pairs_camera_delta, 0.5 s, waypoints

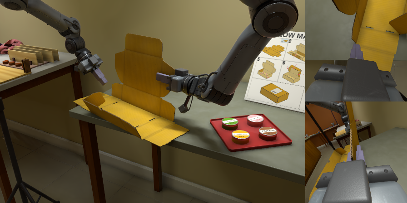R 31 -91 1134, -69 -26 67, 72 -18 67, 6. L -217 -88 1371, 61 79 0, -64 49 -59, 0. Base. Camera 532, -5 -91 -41

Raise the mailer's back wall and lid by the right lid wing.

R: position x=-16 y=+16 z=-12 rotation rx=+1.6 ry=+2.4 rz=-4.7 grip=-6 | L: position x=+25 y=+3 z=+24 rotation rx=+6.1 ry=+3.4 rz=+0.7 grip=+1 | base forward=+0 left=+0 turn_left=+0.0
